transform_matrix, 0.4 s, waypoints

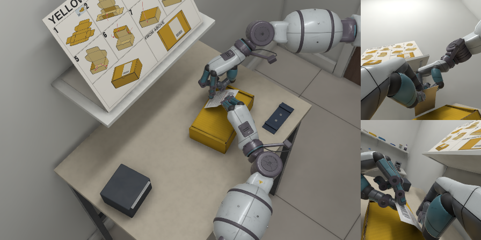R 855 -10 118, 0 48 -88, 41 80 44, 0, tips 30 54 100, 26 59 153, 8 54 93. L 779 -4 140, 79 -41 -45, -50 -1 -87, 0, tips 21 -52 152, 25 -67 154, 9 -56 78. Base. Camera 323 661 1338, 38 -37 -85, -75 -66 -5
right matrix: -0.911 0.413 0.004 0.855 0.363 0.797 0.483 -0.010 0.196 0.442 -0.875 0.118; gripper: 0.000; thumb: 0.030 0.054 0.100; index: 0.026 0.059 0.153; middle: 0.008 0.054 0.093
left matrix: -0.353 -0.498 0.792 0.779 -0.912 -0.006 -0.411 -0.004 0.209 -0.867 -0.452 0.140; gripper: 0.000; thumb: 0.021 -0.052 0.152; index: 0.025 -0.067 0.154; middle: 0.009 -0.056 0.078
base: 0.000 0.000 0.000

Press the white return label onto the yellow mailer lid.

right matrix: -0.911 0.412 0.004 0.854 0.363 0.797 0.483 -0.017 0.196 0.441 -0.876 0.095; thumb: 0.030 0.055 0.100; index: 0.026 0.060 0.154
left matrix: -0.361 -0.498 0.788 0.771 -0.909 -0.002 -0.418 -0.006 0.209 -0.867 -0.452 0.118; thumb: 0.024 -0.061 0.149; index: 0.026 -0.059 0.151
